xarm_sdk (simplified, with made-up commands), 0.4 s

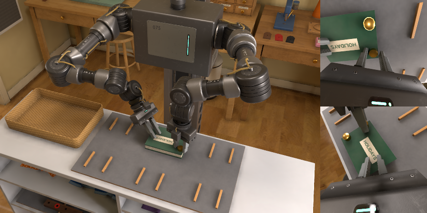R 415 36 51, 23 61 -76, 94 -35 1, 20. L 449 157 52, 0 0 -100, 34 94 0, 33. Base. Camera 1310 403 1053, -70 -27 -66, -35 94 -1
right.set_servo_cartesian([414.5, 36.1, 50.6, 179.6, -40.9, 69.9])
right.set_gripper_position(155)
left.set_servo_cartesian([449.4, 157.1, 51.6, -180.0, 0.0, 160.2])
left.set_gripper_position(257)
base.move(0.0, 0.0, 0.0)

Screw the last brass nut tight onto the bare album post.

right.set_servo_cartesian([414.8, 35.9, 46.7, 179.6, -40.4, 69.9])
left.set_servo_cartesian([449.8, 157.3, 51.1, -179.9, 0.0, 116.3])
left.set_gripper_position(116)
